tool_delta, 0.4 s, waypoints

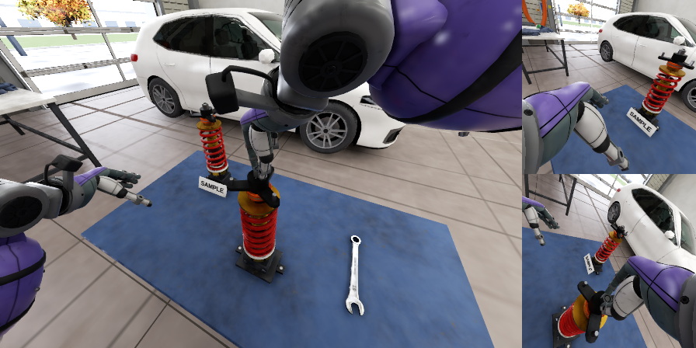R -5 196 249, 0 100 -1, -37 1 93, 7, tips 14 30 124, 16 60 125, 7 45 63, -10 42 56. L -307 315 311, 49 77 42, 66 -1 -75, 96, tips 15 12 123, 21 -105 124, 4 -106 126, -12 -107 122. Base. Camera 1266, 0 65 76, 100 0 0

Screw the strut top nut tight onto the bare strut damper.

R501500500498499547501t500499500i500501500m500500501r500500500 L500500500t499501500i500499499m500499500 B500500500
